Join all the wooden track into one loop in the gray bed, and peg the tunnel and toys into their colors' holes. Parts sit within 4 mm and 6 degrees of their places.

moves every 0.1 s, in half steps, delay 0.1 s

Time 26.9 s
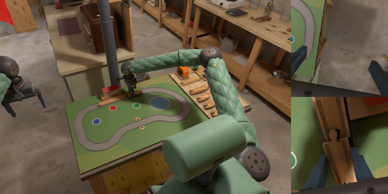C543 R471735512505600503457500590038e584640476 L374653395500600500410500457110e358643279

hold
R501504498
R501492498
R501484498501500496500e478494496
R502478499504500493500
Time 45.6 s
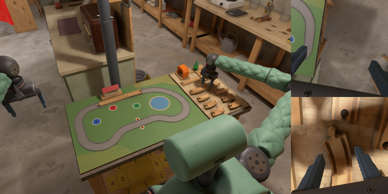C543 R606734532500600500570500428053e694667441 L375653395500600500410500457110e358644279

R501504498500500500471
hold
hold
hold
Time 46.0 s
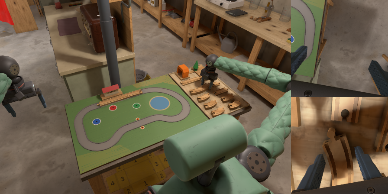C543 R606736532500600500570500428043e694667441 L375653395500600500410500457110e358644278

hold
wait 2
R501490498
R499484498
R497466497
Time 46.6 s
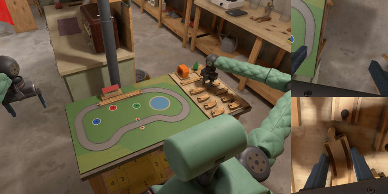C543 R606735532500600500570500428039e694667441 L375653395500600500410500457110e358644278

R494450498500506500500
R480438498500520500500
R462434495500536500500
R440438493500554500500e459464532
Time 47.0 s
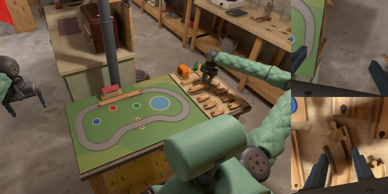C543 R603725532500600500562500422040e693665441 L375653395500600500410500457110e358644278

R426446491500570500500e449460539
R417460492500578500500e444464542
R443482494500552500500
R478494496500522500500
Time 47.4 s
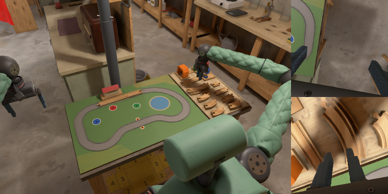C543 R588716530500600500518500402024e685658447 L374653395500600500410500457110e358644279

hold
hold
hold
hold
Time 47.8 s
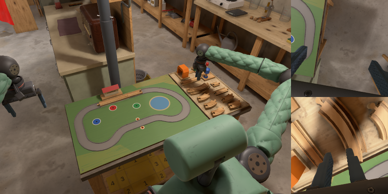C543 R587715530500600500514500401024e684657448 L375653395500600500410500457110e358644278

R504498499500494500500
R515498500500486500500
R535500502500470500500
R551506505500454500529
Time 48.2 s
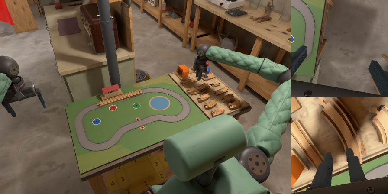C543 R589716530500600500522500402024e684658448 L374653395500600500410500457110e358644278

R558524507500444500500
R558540507500444500500e519520487
R543548504500460500500e511514493
R525546501502478501500
